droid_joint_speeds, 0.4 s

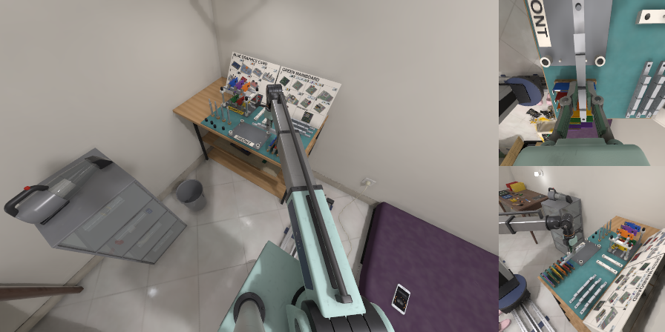R joints -39 91 217 184 0 -91 -53, 722 537 131, 0 0 -100, 100 3 0, 13. Torso joints 647. Base. Camera 15 210 826, 47 32 -82, 56 -83 0

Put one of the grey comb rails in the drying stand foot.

[-0.24, -0.06, 0.035, 0.037, -0.01, 0.05, 0.27, 1.00, 0.000, 0.000, 0.000, 0.000]
